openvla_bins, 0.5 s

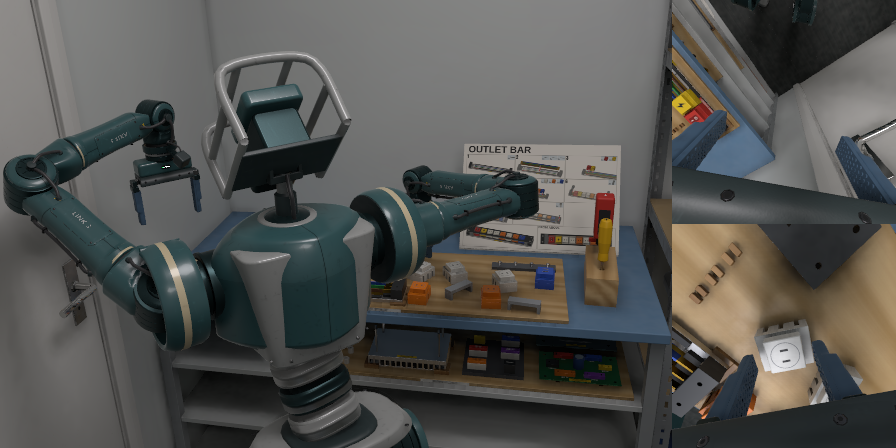R 214 85 1805, 6 93 37, 70 -30 64, 56. L -352 -25 1502, 6 92 38, -87 23 -44, 110. Base. Camera 836, -6 -92 -38

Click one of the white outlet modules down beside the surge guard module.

130 138 132 128 129 129 30 128 128 128 128 128 128 255 128 128 128
